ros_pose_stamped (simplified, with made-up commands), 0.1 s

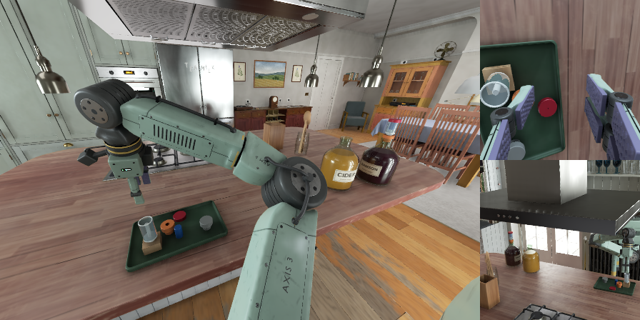R 693 -6 160, 35 2 -94, 92 -18 34, 55. Base. Head -32 25. Camera 234 -48 419, 77 -48 -42, -52 -85 0
pose: {position: {x: 0.6933, y: -0.0058, z: 0.1604}, orientation: {x: 0.756, y: 0.630, z: 0.140, w: 0.106}}
gripper: {position: 0.0549}
base: {forward: 0.0000, left: 0.0000, turn_left: 0.000}
head: {pan: -0.551, tilt: 0.432}

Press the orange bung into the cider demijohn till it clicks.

pose: {position: {x: 0.6829, y: -0.0209, z: 0.1542}, orientation: {x: 0.756, y: 0.637, z: 0.138, w: 0.055}}
base: {forward: -0.0001, left: 0.0000, turn_left: 0.000}
